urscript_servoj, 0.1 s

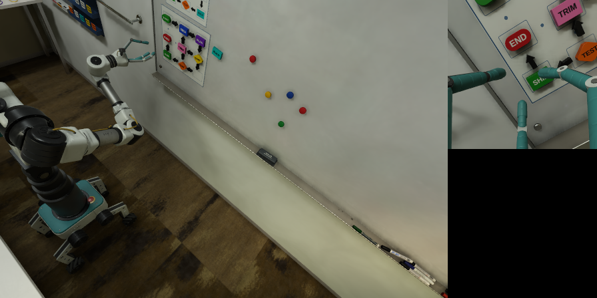R joints 61 -1 -70 93 -36 -87 -139, 740 124 1081, 100 -10 0, -5 -49 -87, 55, tips 0 -34 200, 29 17 200, -29 17 200. Torso joints 254. Base. Camera 22 -830 1819, 55 26 -79, 63 -76 19
servoj([1.0702, -0.0249, -1.2228, 1.6233, -0.6314, -1.5225, -2.4177])
rq_move(175)
set_thumb([0.000, -0.034, 0.200])
set_index([0.029, 0.017, 0.200])
set_middle([-0.029, 0.017, 0.200])
set_torso([0.254])
set_base([0.000, 0.000, 0.0000])

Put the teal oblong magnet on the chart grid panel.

servoj([1.0693, 0.0331, -1.1471, 1.7889, -0.6126, -1.6393, -2.5219])
rq_move(176)
set_index([0.029, 0.016, 0.199])
set_base([0.000, 0.000, -0.0003])
